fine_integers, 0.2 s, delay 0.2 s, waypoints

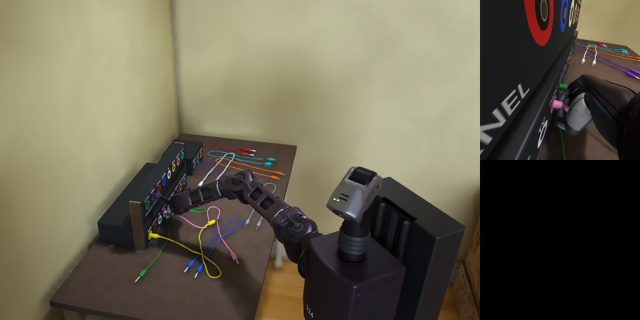R 235 -798 33, 41 -39 -82, -69 -72 0, 1, tips 9 30 89, 15 49 92, 6 37 53, -9 37 47, -19 35 42. Base. Camera 624 596 1054, -39 -78 -48, -90 44 1
23517,-79818,3346,26040,-10440,8110,83,888,2987,8907,1508,4916,9212,569,3743,5273,-901,3669,4674,-1858,3486,4231,0,0,0

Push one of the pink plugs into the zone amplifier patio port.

24111,-80007,3358,26467,-9760,8348,0,1847,5362,7206,2128,2479,7113,567,3745,5265,-822,3595,4739,-1826,3485,4232,16,-66,5
